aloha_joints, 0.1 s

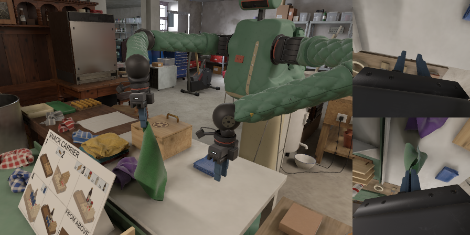R joints 95 14 -101 75 -79 75 -73, 897 99 289, -1 13 -99, -75 -66 -8, 3. L joints 98 56 -118 101 90 -68 -38, 772 376 164, 0 -1 -100, -99 -14 0, 28. Torso joints 785. Camera 1325 798 616, -60 -72 -35, -77 63 2
[1.712, 0.974, -2.055, 1.766, 1.573, -1.185, -0.655, 0.25, 1.653, 0.248, -1.762, 1.303, -1.376, 1.310, -1.278, 0.03, 0.785]

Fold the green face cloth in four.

[1.711, 0.974, -2.055, 1.766, 1.573, -1.185, -0.655, 0.25, 1.699, 0.239, -1.773, 1.339, -1.366, 1.351, -1.082, 0.00, 0.785]
